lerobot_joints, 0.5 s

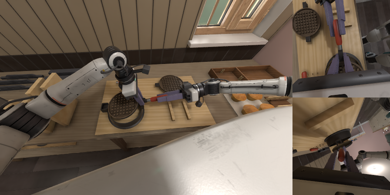R joints 68 79 -107 106 2 44 85, 394 -183 126, 24 94 -23, -78 33 54, 34. L joints 67 6 -70 88 -106 91 -29, 417 -93 110, -7 -28 -96, -97 25 0, 18. Torso joints 375. Base. Head -19 54. Camera 140 -24 534, 56 -19 -81, -32 -95 0
{"right_j1.pos": 68.2, "right_j2.pos": 79.1, "right_j3.pos": -107.4, "right_j4.pos": 106.1, "right_j5.pos": 2.2, "right_j6.pos": 44.2, "right_j7.pos": 85.4, "right_grip.pos": 27, "left_j1.pos": 67.3, "left_j2.pos": 5.8, "left_j3.pos": -69.7, "left_j4.pos": 87.6, "left_j5.pos": -105.9, "left_j6.pos": 91.1, "left_j7.pos": -28.7, "left_grip.pos": 14, "t1.pos": 375.0, "forward.pos": 0.0, "left.pos": 0.0, "turn_left.pos": 0.0, "pan.pos": -18.9, "tilt.pos": 54.0}

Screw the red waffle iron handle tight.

{"right_j1.pos": 62.5, "right_j2.pos": 79.3, "right_j3.pos": -101.0, "right_j4.pos": 106.0, "right_j5.pos": 0.4, "right_j6.pos": 44.3, "right_j7.pos": 18.9, "right_grip.pos": 27, "left_j1.pos": 67.3, "left_j2.pos": 6.0, "left_j3.pos": -69.3, "left_j4.pos": 87.8, "left_j5.pos": -105.6, "left_j6.pos": 91.1, "left_j7.pos": -28.7, "left_grip.pos": 0, "t1.pos": 374.7, "forward.pos": 0.0, "left.pos": 0.0, "turn_left.pos": 0.0, "pan.pos": -18.9, "tilt.pos": 54.0}
